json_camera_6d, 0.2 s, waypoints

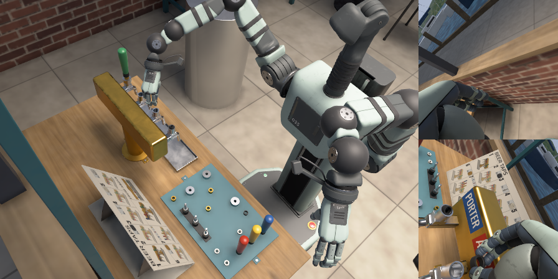R -198 -142 1239, -6 57 82, -24 79 -57, 12, tips 12 27 105, 20 52 106, 5 52 106, -8 35 51. L 225 209 724, -7 58 81, 8 -81 59, 81, tips 13 10 103, 18 -89 104, 3 -89 105, -11 -90 102. Base. Camera 1237, 7 -58 -81
{"right": {"position": [-0.198, -0.142, 1.239], "rotation": [0.968, 0.235, -0.092, -0.245, 0.785, -0.569], "gripper": 0.012, "thumb": [0.012, 0.027, 0.105], "index": [0.020, 0.052, 0.106], "middle": [0.005, 0.052, 0.106], "ring": [-0.008, 0.035, 0.051]}, "left": {"position": [0.225, 0.209, 0.724], "rotation": [-0.994, -0.108, -0.012, 0.080, -0.806, 0.586], "gripper": 0.081, "thumb": [0.013, 0.010, 0.103], "index": [0.018, -0.089, 0.104], "middle": [0.003, -0.089, 0.105], "ring": [-0.011, -0.090, 0.102]}, "base": [0.000, 0.000, 0.000]}

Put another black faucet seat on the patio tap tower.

{"right": {"position": [-0.198, -0.137, 1.247], "rotation": [0.968, 0.235, -0.092, -0.245, 0.785, -0.569], "gripper": 0.000, "thumb": [0.014, 0.033, 0.103], "index": [0.019, 0.048, 0.105], "middle": [0.005, 0.050, 0.105], "ring": [-0.008, 0.035, 0.051]}, "left": {"position": [0.225, 0.209, 0.724], "rotation": [-0.994, -0.109, -0.013, 0.080, -0.806, 0.586], "gripper": 0.081, "thumb": [0.013, 0.010, 0.103], "index": [0.018, -0.089, 0.104], "middle": [0.003, -0.089, 0.105], "ring": [-0.011, -0.090, 0.102]}, "base": [0.000, 0.000, 0.000]}
